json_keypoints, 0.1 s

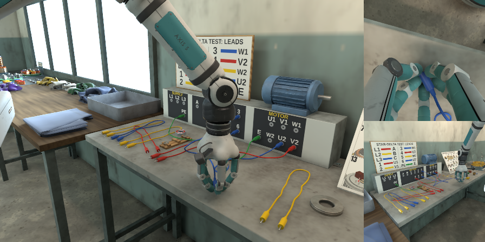R 628 -148 27, 0 0 -100, 35 94 0, 22, tips 0 -18 146, 13 -4 147, 12 15 147, -12 15 147, -12 -3 148. Camera 290 -667 403, 40 86 -31, 91 -42 -1
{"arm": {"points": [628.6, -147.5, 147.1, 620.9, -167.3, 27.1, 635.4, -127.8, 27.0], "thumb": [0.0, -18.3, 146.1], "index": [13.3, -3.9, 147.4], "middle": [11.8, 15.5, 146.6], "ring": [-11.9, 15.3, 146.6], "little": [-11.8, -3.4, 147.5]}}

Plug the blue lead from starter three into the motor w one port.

{"arm": {"points": [629.0, -146.9, 147.1, 624.0, -159.4, 27.1, 633.1, -134.6, 27.1], "thumb": [0.0, -16.7, 145.4], "index": [8.3, -2.4, 144.5], "middle": [9.1, 12.9, 145.2], "ring": [-9.3, 12.5, 144.8], "little": [-6.8, -2.4, 144.6]}}
